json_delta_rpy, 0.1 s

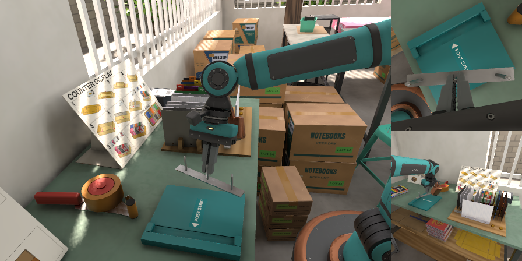R 610 -39 953, 21 32 -92, 84 -54 0, 5. Base. Camera 669 472 1369, -5 -86 -51, -99 9 -5

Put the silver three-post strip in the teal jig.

{"arm": {"position": {"x": 9.5, "y": 16.9, "z": -10.5}, "rotation": {"roll": 0.1, "pitch": 0.0, "yaw": 3.6}, "grip": 0.00}}
